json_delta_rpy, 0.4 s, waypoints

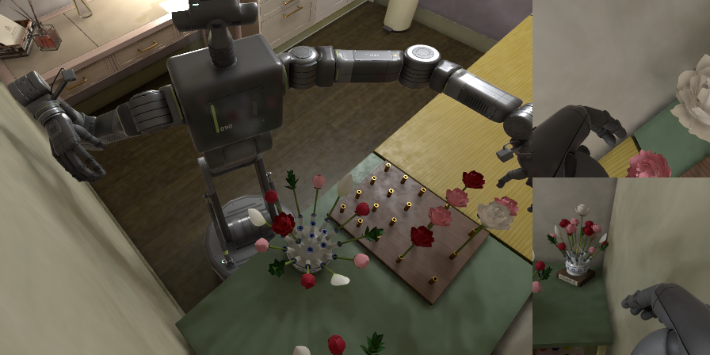R 94 -374 420, 26 44 -86, 96 -10 25, 96, tips 15 -12 123, 21 106 124, 4 106 125, -13 107 122, -28 104 102. L 543 625 281, 0 0 -100, -95 -30 0, 76, tips 15 -1 124, 24 -92 126, 6 -92 125, -10 -40 66, -21 -40 59. Base. Camera 734 -155 1092, -53 18 -83, 37 93 -3

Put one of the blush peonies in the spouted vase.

{"right": {"position": {"x": 0.1, "y": 0.0, "z": -0.1}, "rotation": {"roll": 0.1, "pitch": 0.0, "yaw": 0.0}}, "left": {"position": {"x": 1.1, "y": -1.6, "z": -19.8}, "rotation": {"roll": -0.1, "pitch": 0.0, "yaw": 0.0}, "grip": 0.68, "thumb": {"thumb_x": 0.0, "thumb_y": -7.0, "thumb_z": 0.0}, "index": {"index_x": 0.0, "index_y": 3.0, "index_z": -1.0}, "middle": {"middle_x": 0.0, "middle_y": 5.0, "middle_z": 0.0}, "ring": {"ring_x": -0.1, "ring_y": -0.1, "ring_z": -0.6}, "little": {"little_x": -0.5, "little_y": 0.0, "little_z": -0.7}}}
